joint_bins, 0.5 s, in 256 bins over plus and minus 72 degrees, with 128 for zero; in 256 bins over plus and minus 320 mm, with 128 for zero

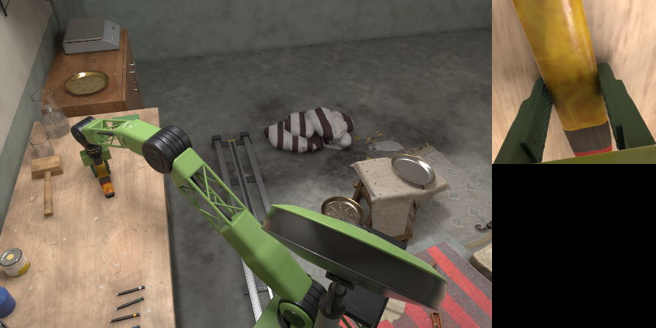R joints 1 48 63 0 69 29, 1051 -13 808, 0 0 -100, -49 -87 0, 44. Torso joints 371. Base. Camera -124 642 2013, 40 -60 -69, -83 -55 0

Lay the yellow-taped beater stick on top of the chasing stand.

128 125 120 128 139 128 83 128 128 128 128
